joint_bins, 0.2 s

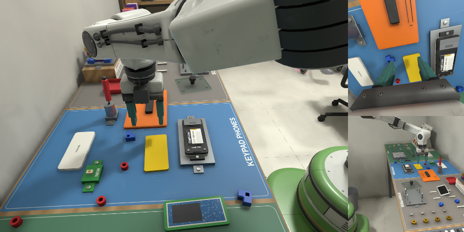R joints -60 72 108 100 -69 -77 -136, 739 36 867, 0 0 -100, -100 -1 0, 60. Torso joints 502. Base. Camera 660 476 1208, 1 -79 -61, -100 1 -4

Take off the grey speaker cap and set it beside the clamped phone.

116 127 138 158 139 125 107 163 129 128 128 128
